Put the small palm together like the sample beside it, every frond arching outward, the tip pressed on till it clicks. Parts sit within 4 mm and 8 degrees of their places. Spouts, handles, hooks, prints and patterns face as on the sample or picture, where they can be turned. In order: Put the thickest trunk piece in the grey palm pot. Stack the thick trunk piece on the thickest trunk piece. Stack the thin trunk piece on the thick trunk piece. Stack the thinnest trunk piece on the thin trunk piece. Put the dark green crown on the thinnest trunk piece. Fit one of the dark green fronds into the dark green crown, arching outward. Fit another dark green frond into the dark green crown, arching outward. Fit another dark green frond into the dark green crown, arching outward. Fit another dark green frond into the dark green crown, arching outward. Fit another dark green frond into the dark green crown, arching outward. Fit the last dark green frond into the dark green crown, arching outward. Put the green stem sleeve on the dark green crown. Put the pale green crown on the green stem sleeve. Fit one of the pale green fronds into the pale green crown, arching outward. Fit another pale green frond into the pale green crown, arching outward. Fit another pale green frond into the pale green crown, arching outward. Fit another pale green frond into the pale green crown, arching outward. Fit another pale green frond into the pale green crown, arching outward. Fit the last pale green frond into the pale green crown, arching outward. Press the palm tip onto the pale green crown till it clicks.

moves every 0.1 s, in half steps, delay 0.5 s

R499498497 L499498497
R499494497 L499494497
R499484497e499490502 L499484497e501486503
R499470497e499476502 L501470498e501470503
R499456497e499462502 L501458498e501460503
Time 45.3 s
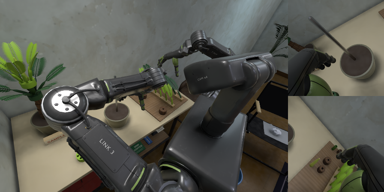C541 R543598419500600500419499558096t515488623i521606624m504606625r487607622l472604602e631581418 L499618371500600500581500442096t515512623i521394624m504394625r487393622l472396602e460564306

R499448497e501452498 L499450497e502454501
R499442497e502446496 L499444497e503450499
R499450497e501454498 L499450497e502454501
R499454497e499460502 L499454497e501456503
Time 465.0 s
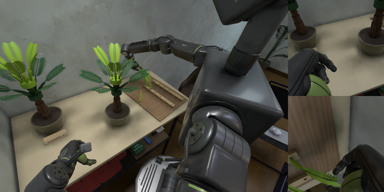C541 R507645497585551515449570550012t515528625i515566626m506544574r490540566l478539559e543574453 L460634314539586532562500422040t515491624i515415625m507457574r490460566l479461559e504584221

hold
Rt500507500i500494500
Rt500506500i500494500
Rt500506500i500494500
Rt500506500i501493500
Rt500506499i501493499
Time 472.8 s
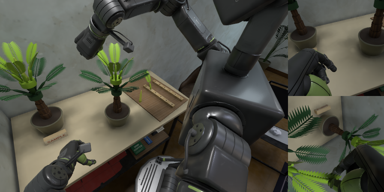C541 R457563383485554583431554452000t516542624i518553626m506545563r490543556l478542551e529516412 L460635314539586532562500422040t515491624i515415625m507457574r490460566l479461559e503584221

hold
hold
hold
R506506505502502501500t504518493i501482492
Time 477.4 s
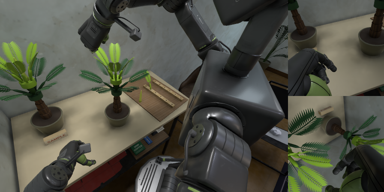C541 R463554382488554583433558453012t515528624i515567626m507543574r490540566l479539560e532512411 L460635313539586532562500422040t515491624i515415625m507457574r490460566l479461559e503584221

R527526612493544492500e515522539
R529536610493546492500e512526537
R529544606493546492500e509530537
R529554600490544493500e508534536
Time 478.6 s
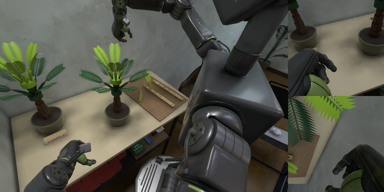C541 R484569451553562557424565501012t515528624i515567626m507543574r490540566l479539560e548526445 L460635314539586532562500422040t515491624i515415625m507457574r490460566l479461559e504584221

R534594567489544501500
R535594562489542504500
R539596558489542504500e503552512
R542596550491542505500
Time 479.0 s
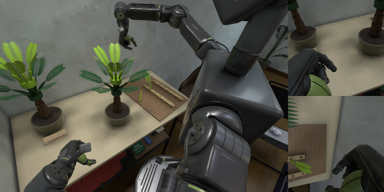C541 R492590470571565527430567523012t515528624i515567626m507543574r490540566l479539560e549537452 L460635314539586532562500422040t515491624i515415625m507457574r490460566l479461559e504584221

R544598544492540507500
R543590533494532505500
R541576522495522504500
R535556510498512503500
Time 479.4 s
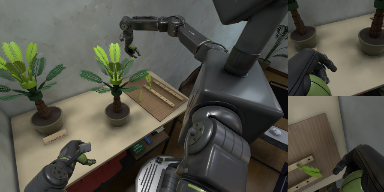C541 R499612483574567496439569539012t515528624i515567626m507543574r490540566l479539560e551550457 L460635314539586532562500422040t515491624i515415625m507457574r490460566l479461559e504584221

R527538501500506503500
R515520497
R507506498500502500500
hold
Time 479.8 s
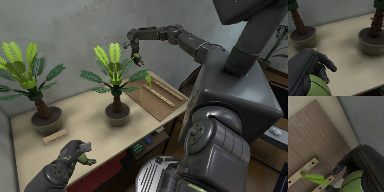C541 R508633491567568472449570550012t515528624i515567626m507543574r490540566l479539560e553562459 L460634314539586531562500422040t515491624i515415625m507457574r490460566l479461559e504584221

hold
hold
hold
hold
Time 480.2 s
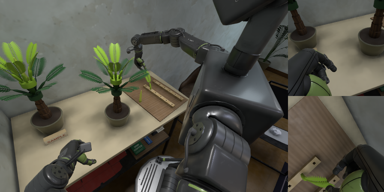C541 R513640492565569469451570552012t515528624i515567626m507543574r490540566l479539560e558566461 L460634314539586531562500422040t515491624i515415625m507457574r490460566l479461559e504584221

R502496497
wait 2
R501498498
hold
R502500497
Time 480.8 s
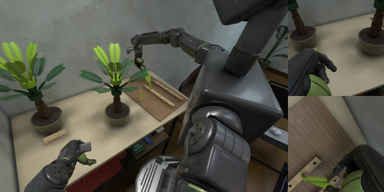C541 R513641492565569468451570552012t515528624i515567626m507543574r490540566l479539560e557566461 L460634314539586532562500422040t515491624i515415625m507457574r490460566l479461559e504584221

R512510491502500501500e509492505
R521518486503500500500e517494508
R523520487
R523520490
R515510494
hold
R500498497502500501500
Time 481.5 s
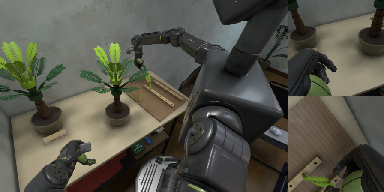C541 R514642490565569469451570552012t515528624i515567626m507543574r490540566l479539560e559565462 L460634314539586531562500422040t515491624i515415625m507457574r490460566l479461559e504584221

hold
hold
Rt500505500i501494500
R503498500
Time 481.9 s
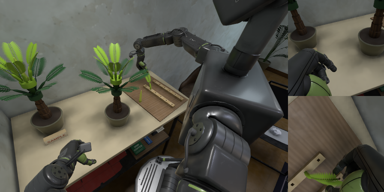C541 R518646488565569469451570553012t515528624i515567626m507543574r490540566l479539560e563565463 L460634314539586531562500422040t515491624i515415625m507457574r490460566l479461559e504584221

Ri500494500
Rt499504500i500494500
Rt499504500i500494500
Rt500504500i501494500
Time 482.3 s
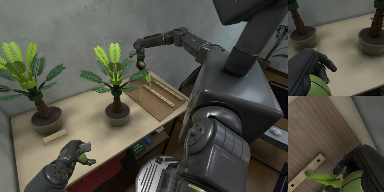C541 R517646488565570470451569553012t515528624i515567626m507543574r490540566l479539560e563565463 L460635314539586532562500422040t515491624i515415625m507457574r490460566l479461559e503585221

Rt500505500i501493500
Rt500505500i501494499
Rt500505500
Rt500501499i500498499
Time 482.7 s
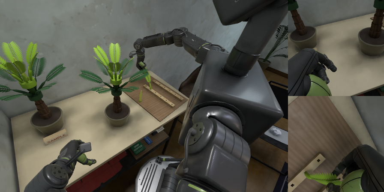C541 R518646488565570470451569553003t515533624i516559626m507543574r490540566l479539560e563565463 L460634314539586531562500422040t515491624i515415625m507457574r490460566l479461559e503585221

Rt501505498i501494498r500500499
Rt501509496i502490496m500500497r500500497l500500497
Rt501512496i502488496l501500497
Rt500508497i501491497m500500498l501500499
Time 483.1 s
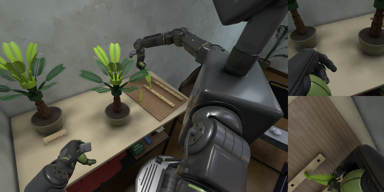C541 R518646488565570470451569553000t515538625i517553626m507543574r490540566l479539560e563565463 L460635314539586531562500422040t515491624i515415625m507457574r490460566l479461559e503585221

Rt500502499i500497499m500500501r500500501l500500501
Rt500498500i500502500m500500503r500500502
Rt500497500i499504500l500500502
Rt500495500i499506500
Rt500488500i498514499r500500501
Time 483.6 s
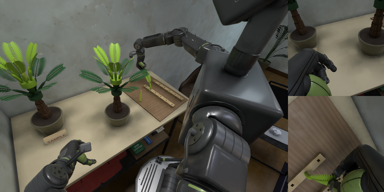C541 R518646488565570470451569553000t515539624i517552625m507544572r490540564l479539557e563565463 L460635314539586531562500422040t515491624i515415625m507457574r490460566l479461559e503585221

Rt500492500i499512500
hold
hold
hold
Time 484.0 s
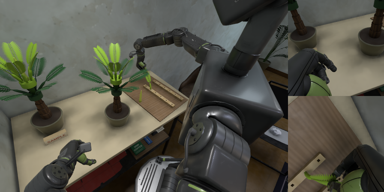C541 R518646488565570470451569553000t515537624i516553625m507543574r490540565l478539558e563565463 L460635314539586531562500422040t515491624i515415625m507457574r490460566l479461559e503585221

R500496500
R491486505
R481476508
R478472509
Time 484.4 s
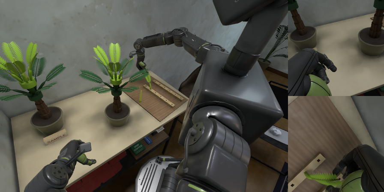C541 R518646488565570470451569553012t515528624i515566625m507544574r490540566l479539559e563565463 L460635314539586531562500422040t515491624i515415625m507457574r490460566l479461559e503585221

R481474508
R488484503
R497494500
hold
hold
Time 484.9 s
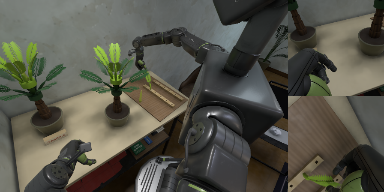C541 R515643490565570469451569553012t515528624i515566625m507544574r490540566l479539559e561565462 L460634314539586531562500422040t515491624i515415625m507457574r490460566l479461559e503585221

R508504496
R516512492
R522516491498502499500
R523518490
R519516492
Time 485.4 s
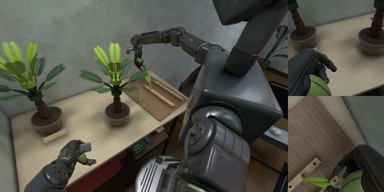C541 R512640491565570469451569553012t515528624i515566625m507544574r490540566l479539559e558565461 L460634314539586532562500422040t515491624i515415625m507457574r490460566l479461559e504584221

R515510494
R508504496
hold
hold
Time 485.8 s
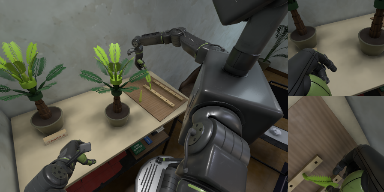C541 R515643490565569469452570553012t515528624i515566625m507544574r490540566l479539559e560565462 L460635314539586531562500422040t515491624i515415625m507457574r490460566l479461559e504584221

hold
Rt500505500i500496500
hold
Ri500495500
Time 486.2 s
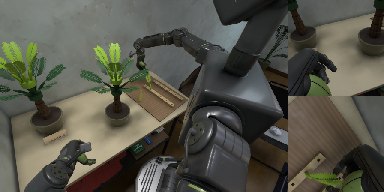C541 R518645488565569468452570553012t515528624i515566625m507544574r490540566l479539559e563566463 L460634314539586531562500422040t515491624i515415625m507457574r490460566l479461559e503585221

Rt500503500i500495500
Rt500503500i500495500
Rt500503500i501495500
Rt500503500i501495500
Rt500503500i501495500
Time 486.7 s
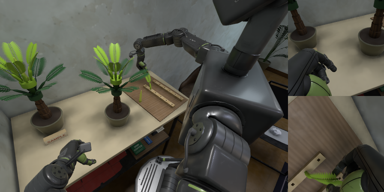C541 R518645488565569468452570553007t515532624i515563625m507544574r490540566l479539559e563566463 L460634314539586532562500422040t515491624i515415625m507457574r490460566l479461559e503585221

Rt500503500i500495500
Rt500504500i500495499
Rt500504500
Rt500499500i500498500
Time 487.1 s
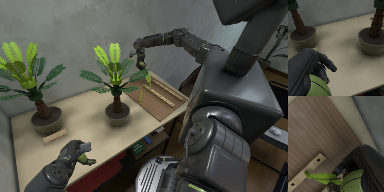C541 R518645488565569468452570553001t515535624i516558626m507544574r490540566l479539559e563566463 L460635314539586531562500422040t515491624i515415625m507457574r490460566l479461559e503585221

Rt500504498i501495498m500500499l500500499
Rt501508497i502490497m500500497r500500497l500500497
Rt501512496i502489496l501500497
Rm500500497r500500497
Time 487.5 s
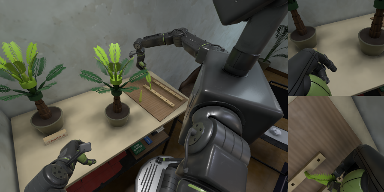C541 R518645488565569468452570553000t515537624i516553626m507544574r490540566l479539559e563566463 L460635314539586531562500422040t515491624i515415625m507457574r490460566l479461559e503585221

Rm500500497r500500497l501501498
Ri502490496m500500497l500500498
Rm500500497r500500497l500500498
Rm500500497r500500497l500500498
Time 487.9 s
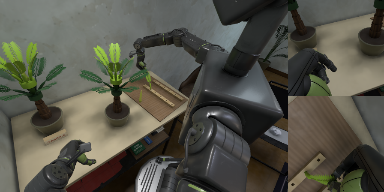C541 R518645488565569468452570553000t515538624i517551625m507544572r490540564l479539558e563566463 L460635314539586531562500422040t515491624i515415625m507457574r490460566l479461559e503585221

hold
R501490498m500500497r500501497l500501498
R501478498
R501468498
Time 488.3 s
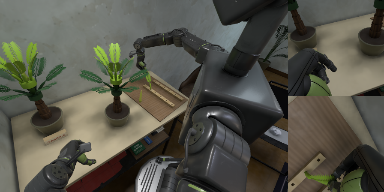C541 R518645488565569469452570553000t515538624i517551625m507544569r490540561l479540555e563566463 L460635314539586531562500422040t515491624i515415625m507457574r490460566l479461559e503585221

R502466497t501511496m500501498r499501499l500501499
R505458491500502500500e509474502
R505448481500504500500
R506432472500512500500t502510497r500502499l500501499
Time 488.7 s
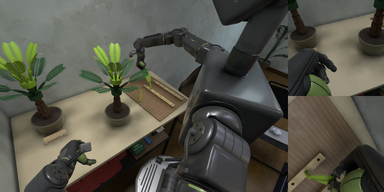C541 R518644488565569469452570553000t516539624i518551625m507544565r490540558l479540553e563566463 L460635314539586531562500422040t515491624i515415625m507457574r490460566l479461559e503585221

R510418465500520500500
R510404457500530500500
R509400452501540498500
R506398449500546500500e528466499
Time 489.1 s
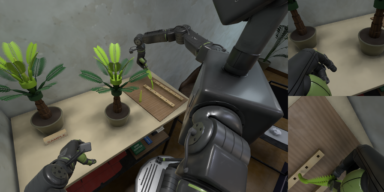C541 R518636487565569468452569554000t515539624i518551625m507545563r490541557l478541552e565562464 L460634314539586531562500422040t515491624i515415625m507457574r490460566l479461559e504584221

R506398449498548499500e522464497
R505398448498548499500
R503400444498548499500
R501400440500548500500
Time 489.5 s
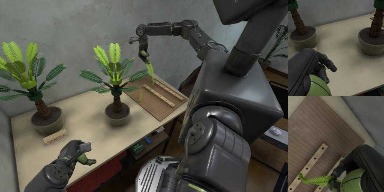C541 R519618479557570457462569562000t516539624i518551625m507545563r490543556l478542551e573555465 L460634314539586531562500422040t515491624i515415625m507457574r490460566l479461559e504584221

R499402439501548498500
R495404438500548497500e501462488
R488406433498548499500e498448483
R485412428500548500500t503510496e495444481
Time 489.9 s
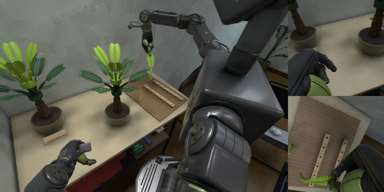C541 R519596467538570440486568572000t516539624i518551625m507545563r490543556l478542551e580548465 L460635314539586531562500422040t515491624i515415625m507457574r490460566l479461559e503584221

R479418423501548498500e489448479
R469430418501548498500e478454476
R460444414500548500500e470456474
R451462412500546500500e465458473
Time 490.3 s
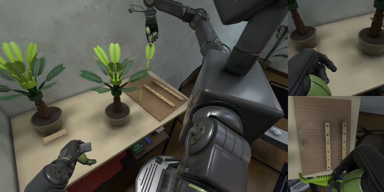C541 R517575453514571431513568572000t516539624i518551625m507545563r490543556l478542551e582541463 L460635314539586531562500422040t515491624i515415625m507457574r490460566l479461559e503585221

R443484413500544500500e458460470
R443504423500536500500
R449518438498526499500
R463522456497516500500
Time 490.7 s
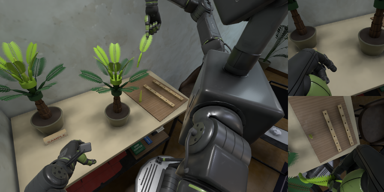C541 R512560438492572431535567565000t516539624i518551625m507545563r490543556l478542551e580530459 L460635314539586531562500422040t515491624i515415625m507457574r490460566l479461559e503585221

R476520472499510502500
R488512486
hold
hold
